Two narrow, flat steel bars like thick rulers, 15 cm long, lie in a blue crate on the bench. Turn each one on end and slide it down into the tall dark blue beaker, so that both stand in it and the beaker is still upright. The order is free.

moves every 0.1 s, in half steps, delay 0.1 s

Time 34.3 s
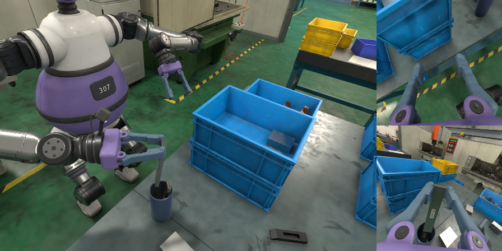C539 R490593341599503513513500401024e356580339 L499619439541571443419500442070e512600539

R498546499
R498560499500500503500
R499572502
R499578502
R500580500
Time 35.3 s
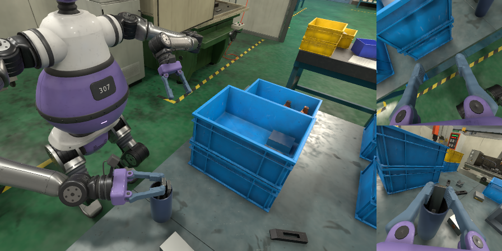C539 R489631341599504513513500401024e359603342 L499619439541571443419500442070e512600539

R500508500
hold
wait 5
R498498499
hold
hold
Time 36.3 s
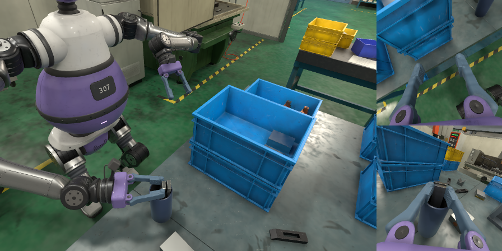C539 R489632340599504513513500401024e359603342 L499619439541571443419500442070e512600539

hold
R500500500500500500513
hold
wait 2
R500502500
hold
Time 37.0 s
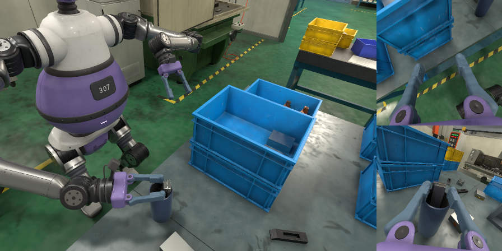C539 R489632340599504513513500401037e359603342 L499619439541571443419500442070e512600539

R497492500500500500505
R490474500
R478454496499500504512
R462440494499500512500
R455438496497498518511
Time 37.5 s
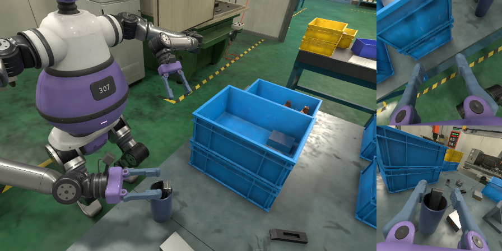C539 R484623340599508513513500401054e353595340 L499619439541571443419500442070e512600539

R455450496497498520500
R458460493497500520506
R462468494497500520500
R465470496498500519500
R475480496499500512500
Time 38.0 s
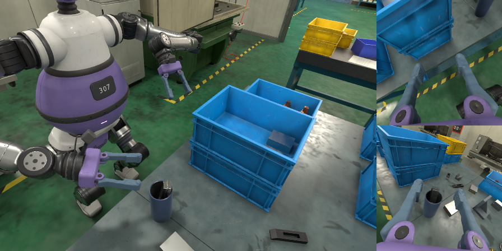C539 R473611339596526513513500401070e345570340 L499619439541571443419500442070e512600539

hold
hold
R503500500
hold
hold
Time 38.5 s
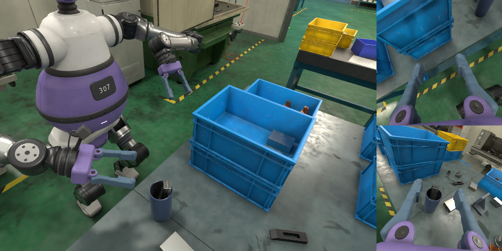C539 R472610338595528513513500401070e344567341 L499619439541571443419500442070e512600539

hold
hold
hold
hold
hold
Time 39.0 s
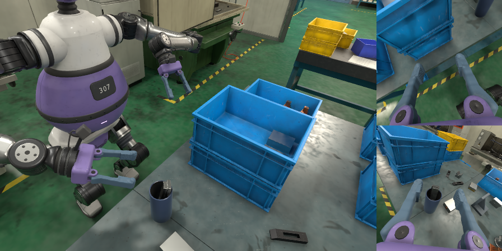C539 R472610338595528513513500401070e345567341 L499619439541571443419500442070e512600539

hold
hold
hold
hold
hold
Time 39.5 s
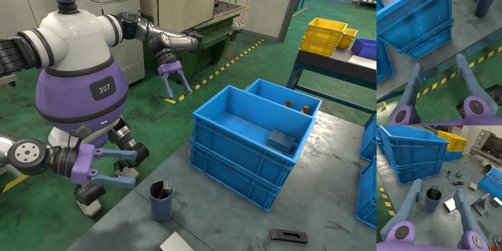C539 R472610338595528513513500401070e345567341 L499619439541571443419500442070e512600539

done
